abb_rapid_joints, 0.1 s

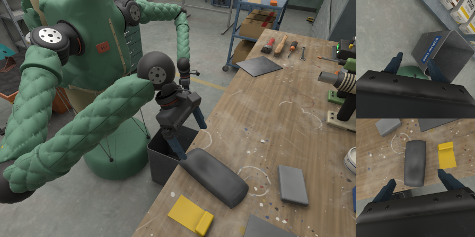R joints 60 54 -35 115 -118 103 44, 780 -365 996, 50 1 -86, -4 -100 -3, 110. L joints 13 79 -54 138 -141 59 87, 433 341 550, 26 -14 -95, 34 -91 23, 66. Torso joints 493. Camera 916 -712 1432, -34 64 -69, 88 48 1
T_ROB_R: MoveAbsJ [60.3,53.6,-34.9,114.5,-118.1,102.5,43.9], vmax, fine, tool0;
T_ROB_R: g_MoveTo 110.0;
T_ROB_L: MoveAbsJ [12.6,79.0,-54.0,138.5,-140.8,58.8,87.5], vmax, fine, tool0;
T_ROB_L: g_MoveTo 65.6;
Set_torso [493.0];

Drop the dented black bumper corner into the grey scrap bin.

T_ROB_R: MoveAbsJ [66.3,51.5,-43.9,107.5,-118.8,104.0,49.9], vmax, fine, tool0;
T_ROB_L: MoveAbsJ [12.2,81.7,-53.8,138.5,-139.7,56.5,87.5], vmax, fine, tool0;
